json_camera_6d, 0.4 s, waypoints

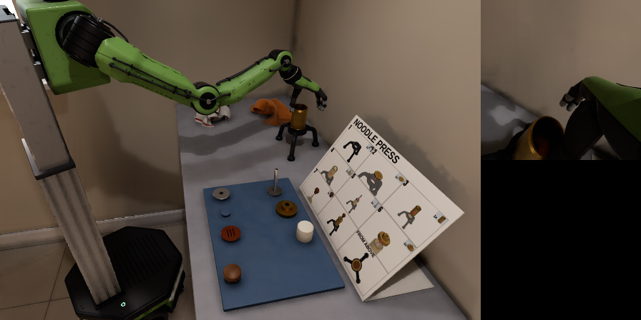R 246 -196 1171, 8 81 59, 98 -16 9, 88, tips 16 -7 123, 21 96 126, 4 95 125, -13 96 121. Base. Camera 701, 0 -81 -58
{"arm": {"position": [0.246, -0.196, 1.171], "rotation": [-0.165, -0.569, 0.806, 0.983, -0.160, 0.089], "gripper": 0.088, "thumb": [0.016, -0.007, 0.123], "index": [0.021, 0.096, 0.126], "middle": [0.004, 0.095, 0.125], "ring": [-0.013, 0.096, 0.121]}, "base": [0.000, 0.000, 0.000]}

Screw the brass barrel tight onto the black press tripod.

{"arm": {"position": [0.231, -0.205, 1.189], "rotation": [-0.263, -0.524, 0.810, 0.962, -0.203, 0.181], "gripper": 0.081, "thumb": [0.018, -0.001, 0.124], "index": [0.021, 0.096, 0.126], "middle": [0.004, 0.096, 0.125], "ring": [-0.013, 0.096, 0.121]}, "base": [0.000, 0.000, 0.000]}
